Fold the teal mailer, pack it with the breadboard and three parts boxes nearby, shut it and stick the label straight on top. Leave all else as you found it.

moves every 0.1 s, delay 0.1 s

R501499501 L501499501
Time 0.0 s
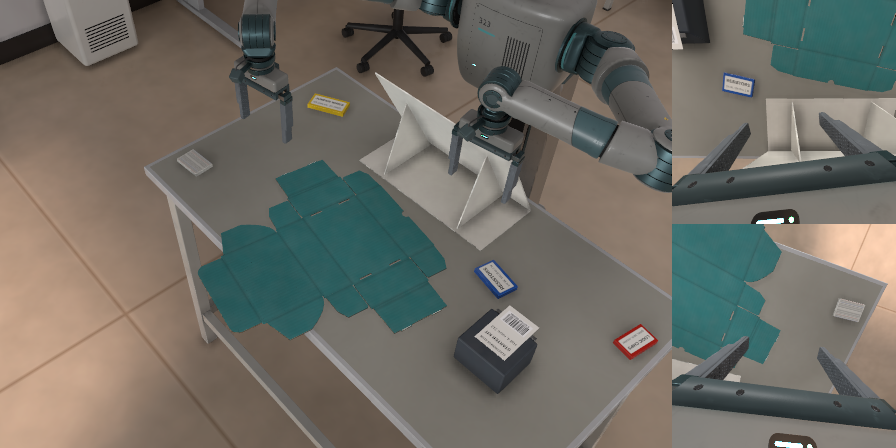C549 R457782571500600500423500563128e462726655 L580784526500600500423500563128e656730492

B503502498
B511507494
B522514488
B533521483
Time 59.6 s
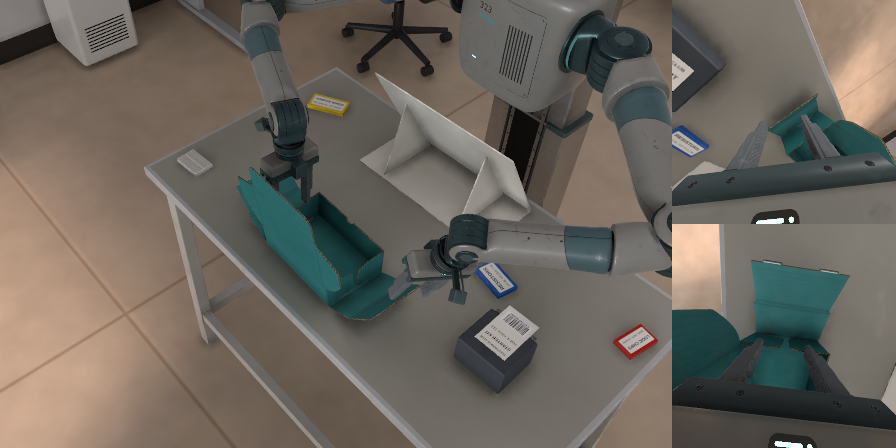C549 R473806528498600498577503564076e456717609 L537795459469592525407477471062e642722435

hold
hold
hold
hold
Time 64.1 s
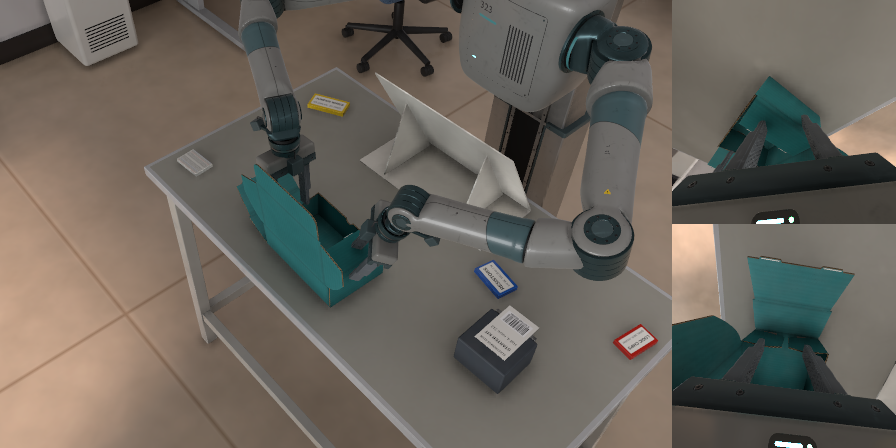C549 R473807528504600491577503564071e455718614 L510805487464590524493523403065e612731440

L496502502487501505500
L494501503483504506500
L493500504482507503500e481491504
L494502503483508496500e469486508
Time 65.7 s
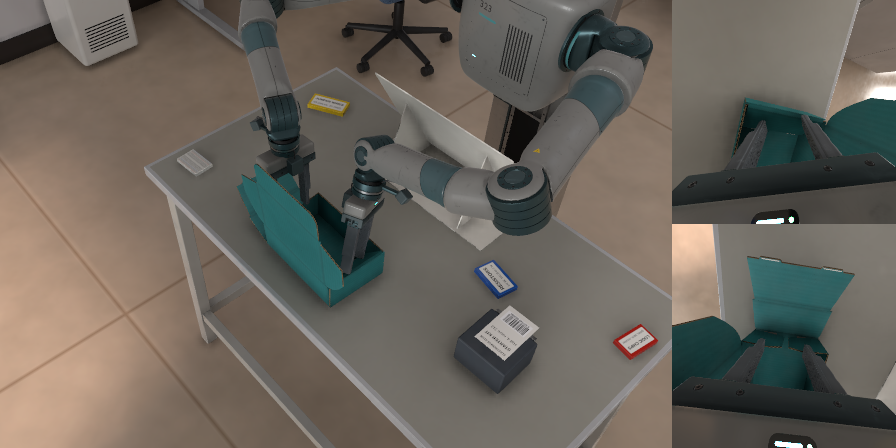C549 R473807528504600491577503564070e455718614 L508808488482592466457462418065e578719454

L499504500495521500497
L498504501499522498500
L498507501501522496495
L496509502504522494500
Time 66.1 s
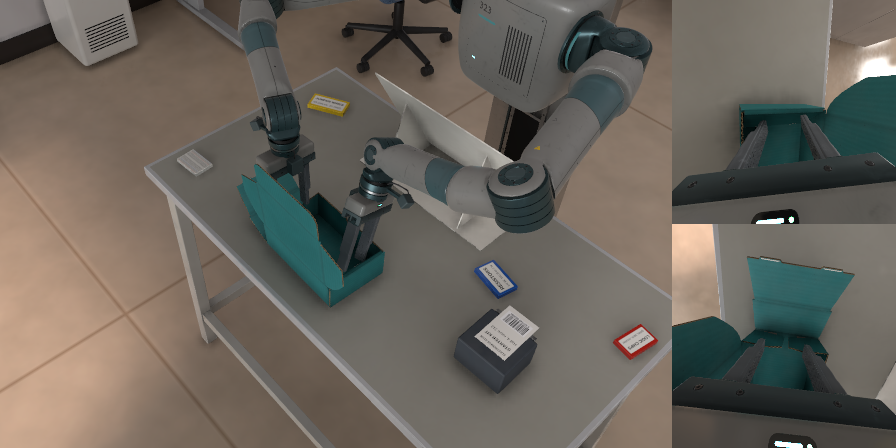C549 R473807528504600491577503564070e455718614 L508809489475591468441459430058e578717453

L495512502506520492484
L494518501510515488500
L494523500512508485485
L494527500514502483500
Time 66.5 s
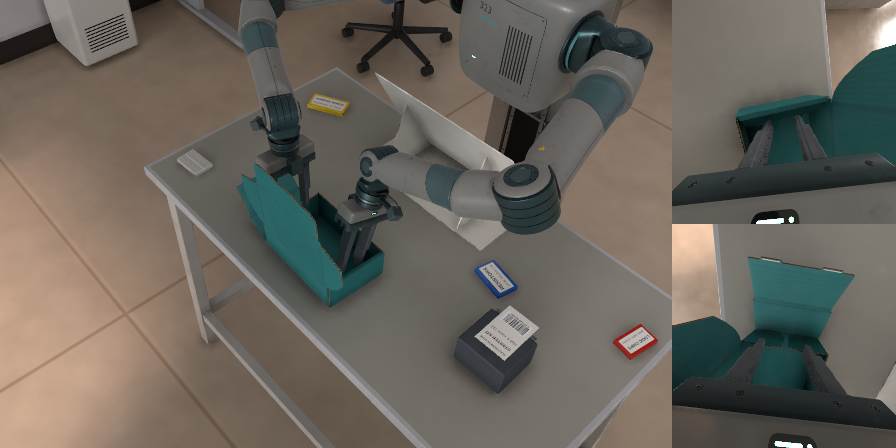C549 R473807528504600491577503564071e455718614 L506813490479596480425471441028e580717452

R500517504502500499500 L494527501514499483494
L495525502511498485500
L497520501508498488500
R501519504 L502514497505498492500
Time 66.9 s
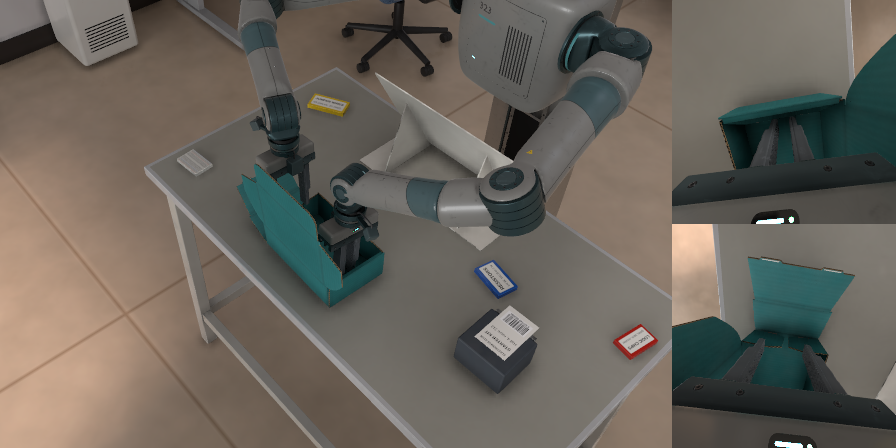C549 R473807528504600491577503564071e455718614 L504821490497600494422494438020e576722456

R501521504 L506507492
R501523504 L509503488500499498500e505498496
R501525504 L511502484
R500526504 L514502481498500498500
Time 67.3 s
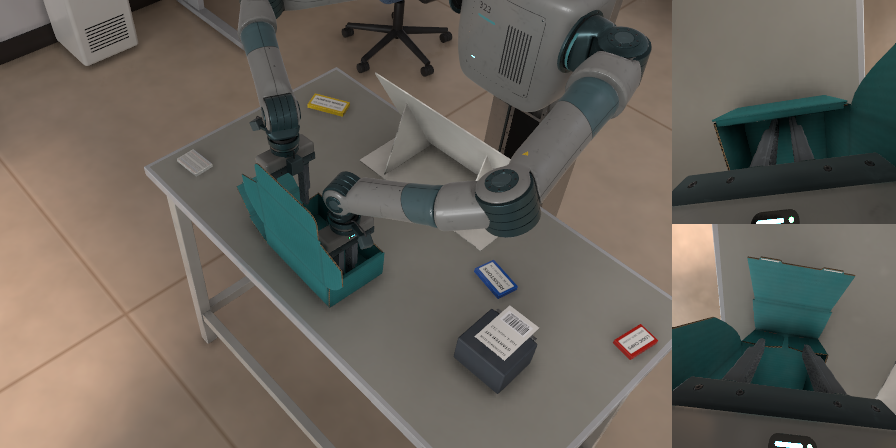C549 R473807528504599490577503564070e455718615 L505823490502600498422500437020e574724457

L513501481
L511501485
L506501490
hold
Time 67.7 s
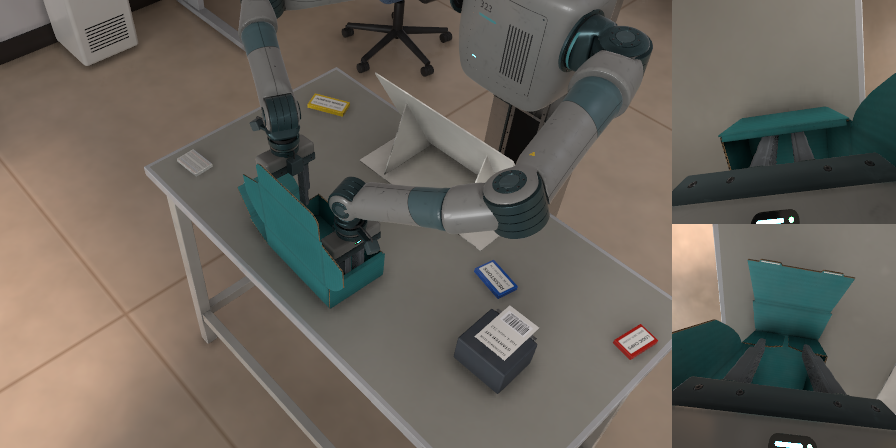C549 R473807528504599490577503564069e455719614 L509823486503600496422500437020e577723455

hold
L503501494
L503501493
hold
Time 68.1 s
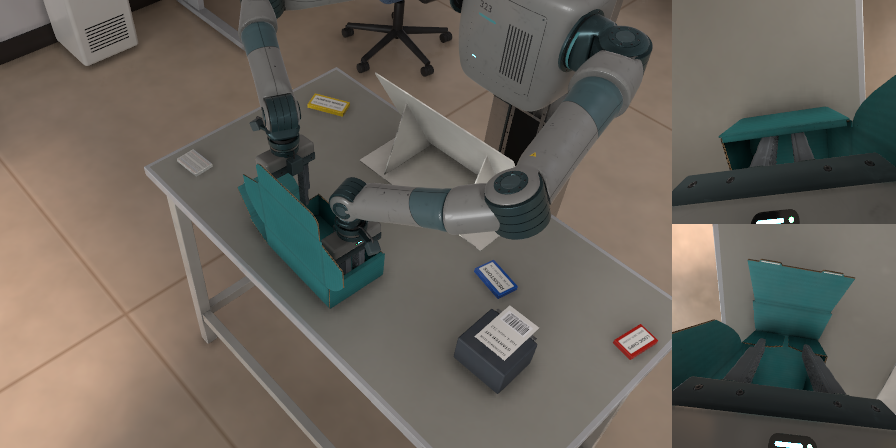C549 R473807528504599490577503564069e455719614 L509823486503600497422500437020e578723455

hold
L498500496496503500500
R501525505 L494498498492505502508
R501524505 L493495499489506507500
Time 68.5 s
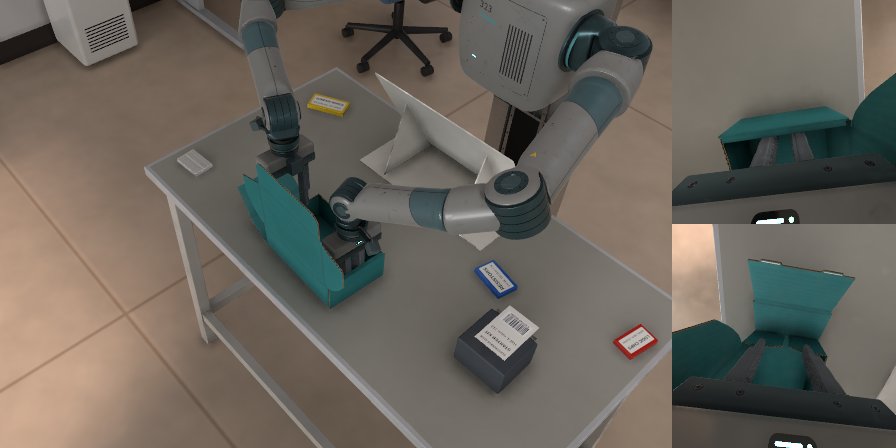C549 R473807528504599490577503564069e455719614 L509823485502600496421499438020e578723454

R501522505 L493492499488505512509
R501521504 L494490499487504516500
R501519504 L494489498487503518516
R501518504 L494485496487502518500
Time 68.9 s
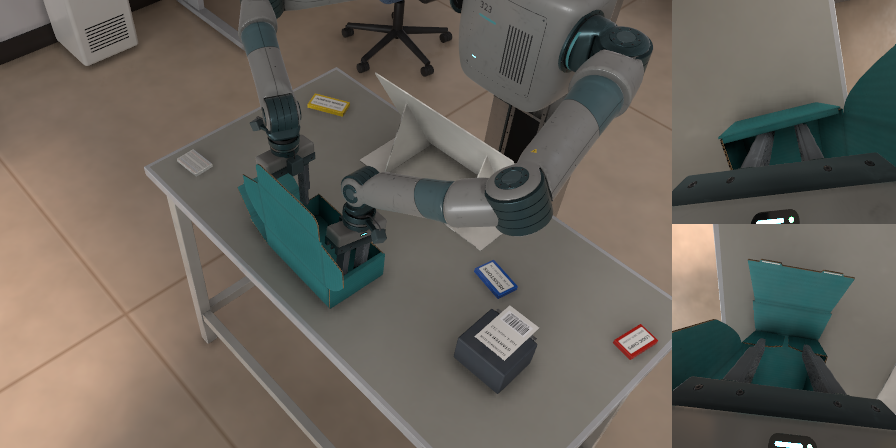C549 R473807528504599491577503564069e455718614 L506821485488598482420480444049e578720454

R501517504 L493483496488501518516
L492479495488499518500
L493478496488498518514
L494477495489495517500e501499499
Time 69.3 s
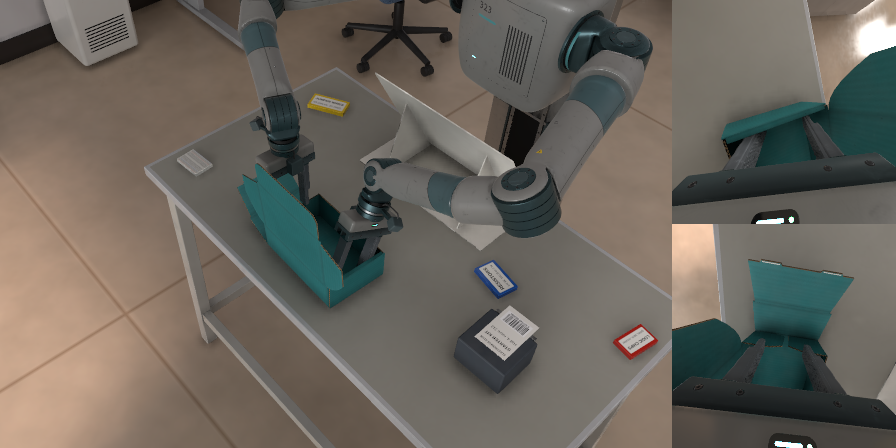C549 R473807528504600491577503564070e455718614 L504815483469590468426456449081e580719452

L496479494491492515500
L499485494496487510500
L502493493502484505500
R501516504 L504499493505484502500
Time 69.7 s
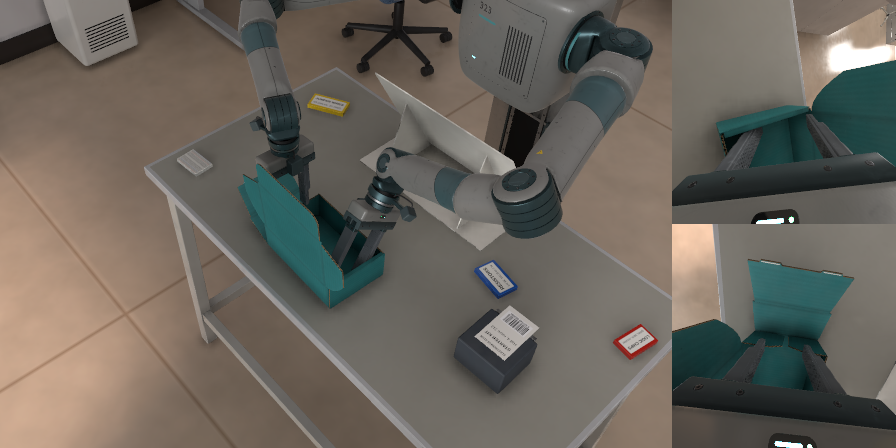C549 R473807528504600491577503564070e455718614 L503809482460581457439441446082e581719452

L505504492505487501500
L504507494503492500500
L503511496
L502514498500499499503
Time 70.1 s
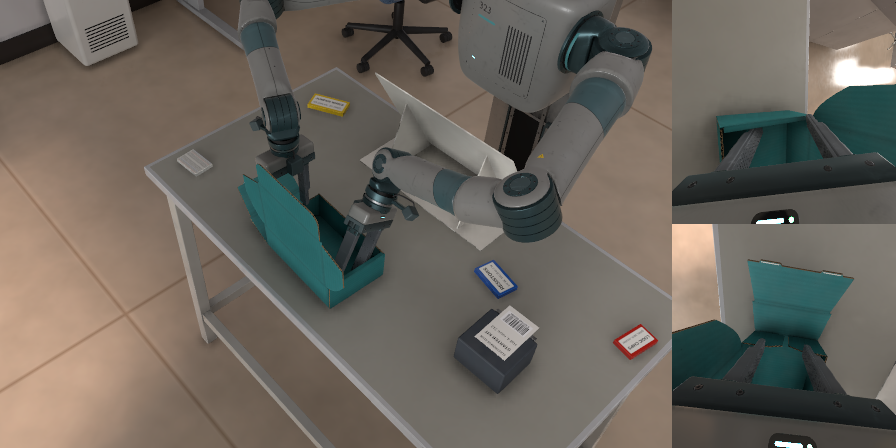C549 R473807528504600491577503564070e455718614 L504809480464583457448444436082e581721452

L501516498499500499503
L501517499
L500520500500500499500
hold
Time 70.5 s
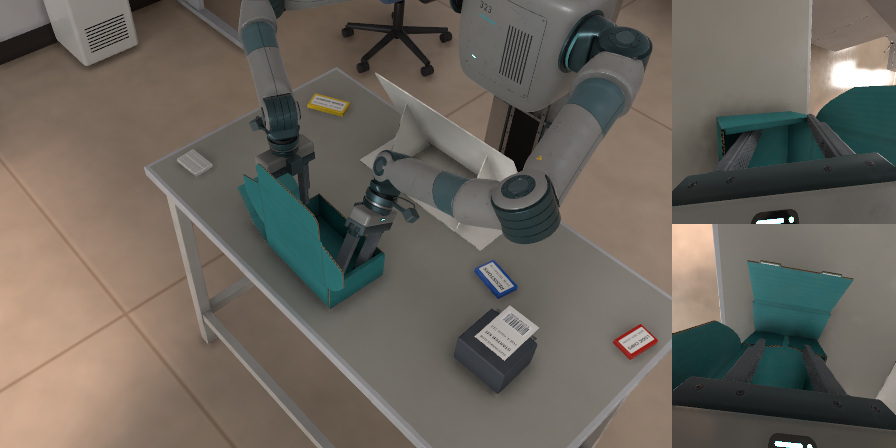C549 R473807528504600491577502564070e455719614 L505812480463581455449442437086e581723452

L501518499503500497497
hold
hold
L501506501
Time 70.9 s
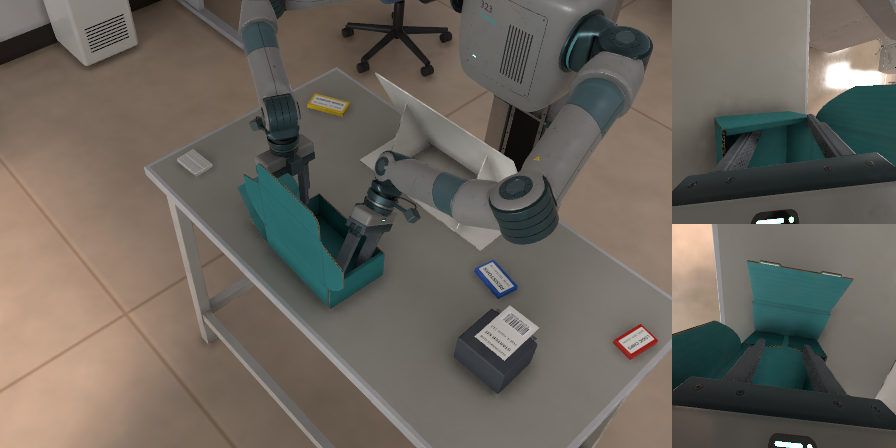C549 R473807528504600491577502564070e455719614 L504812480461579452451439438086e580725453

L501496503506500494497e500486498
L502489506509501491500e501481497
R501515503 L504483509512502489496e505477494
R501506503 L507481511515503487500e508475492
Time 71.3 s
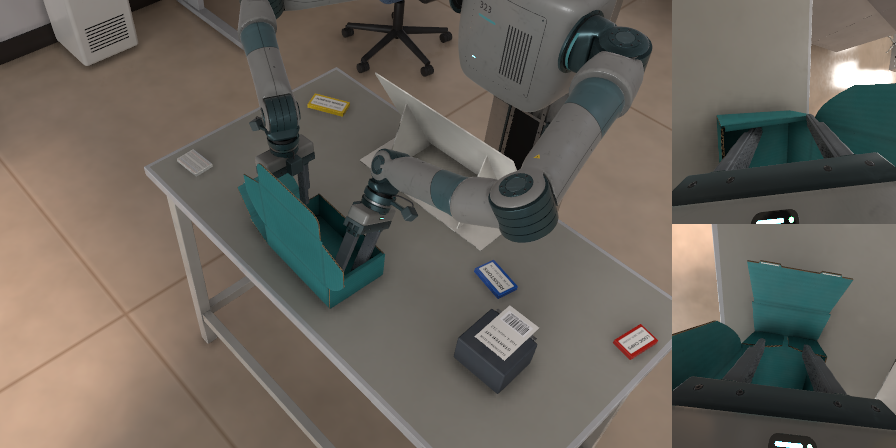C549 R473807528504600492577502564070e455718614 L504810481466583457448445435081e580722453

R500495504501500499506 L508482510518503485495
R497482508499500498500 L508486509519502484500
R492471515496501496500 L508488507520500484494
R483469527493500495496 L509490507519498484500
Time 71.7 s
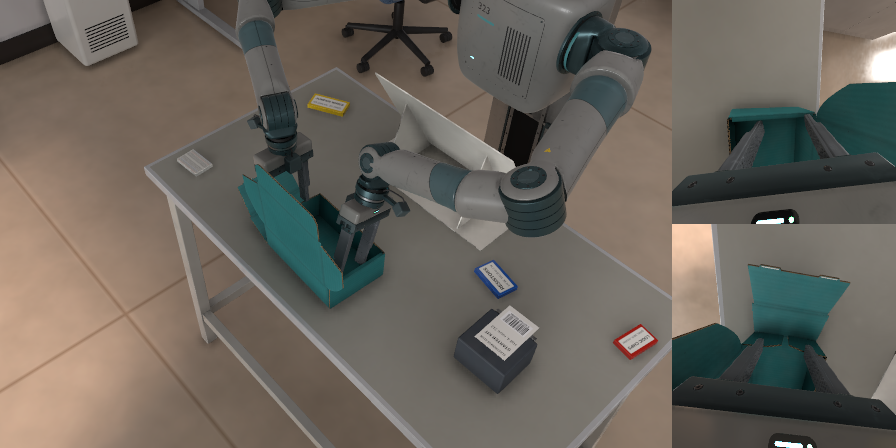C549 R472804529506599492577501564076e455717616 L506805483480595475439467428070e583715450

R475477540491498493492 L509491506519499485497
R468486547489496492500 L507494503517505490500
R465492549488496492496 L506499498516512496500
R464495549488496492500e508505566 L506503494515516501500
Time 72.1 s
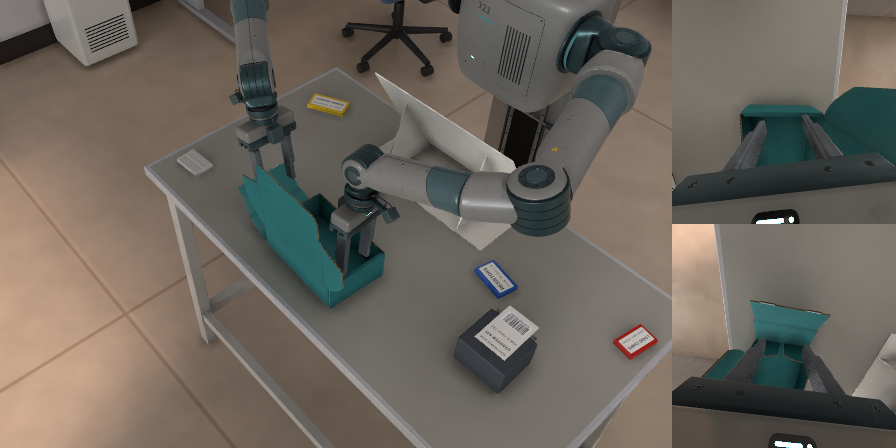C549 R463797541514597482576502565064e453715634 L509803485494600495434492425067e585713449

R465500546488497492500 L507506493513517503500
R469511537490504492500 L506514495509513503500
R473524526492511492500 L504521497505507502497
R478535514493516492500 L502519499
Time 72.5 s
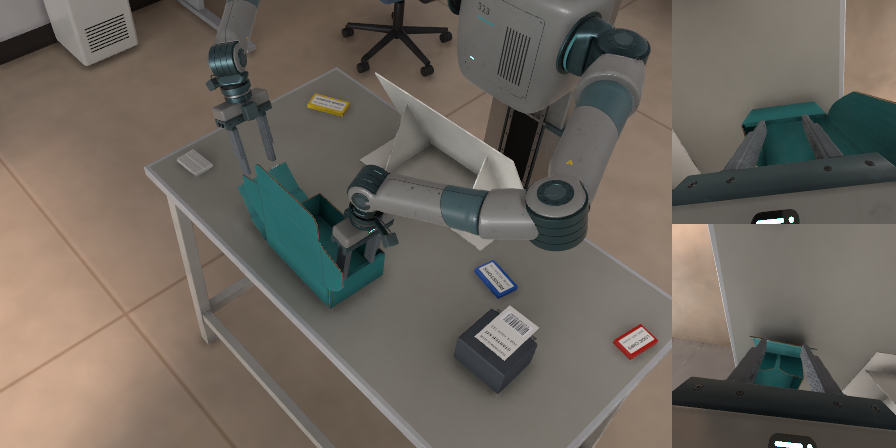C549 R452798555523592470576503565064e456718656 L510805483492599510423500437067e592718445

R484541504494517493500
R494538492496512495500 L503517499
R505530482498507498500
R511513478500504500500
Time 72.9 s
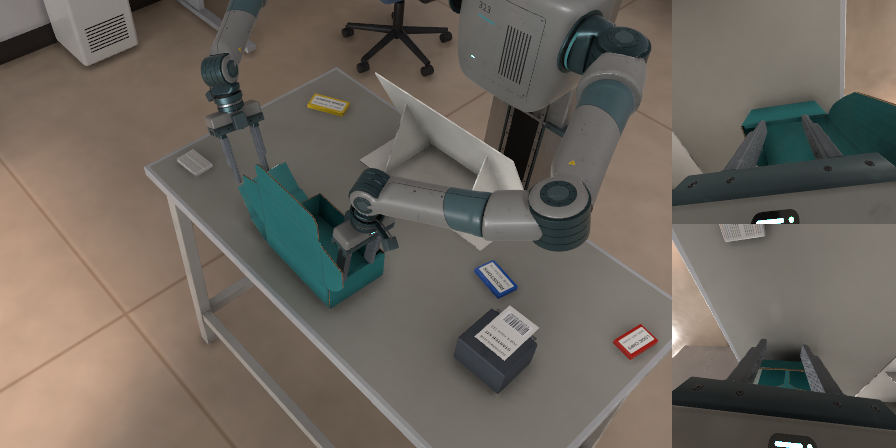C549 R447810557524588460585500552064e458725660 L510805483491599511422500437066e593719445

R514497480500504500500
R515483482500505500500
R516476483501507500500e497487494
R520472479501511501500e496482492
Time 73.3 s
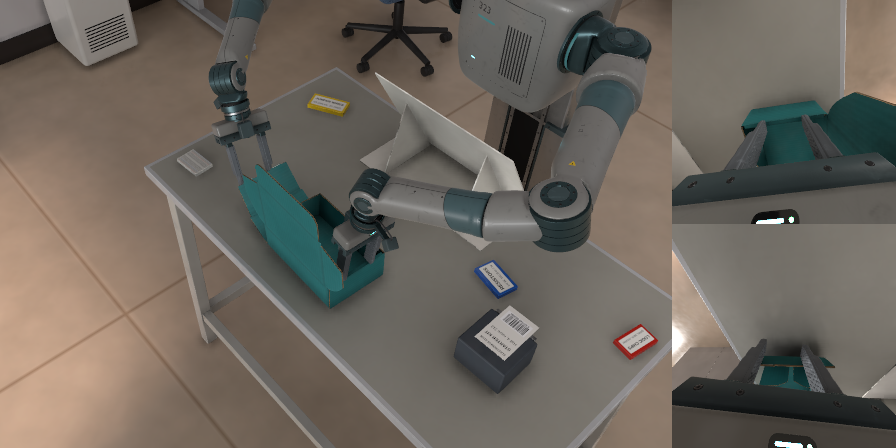C549 R452810550522588459588500548064e457726657 L510805483491599511422500437066e593719445

R524470475502515501500e496483491
R528472472502518501500e495485485
R531477469503520501500
R533484466503521500500
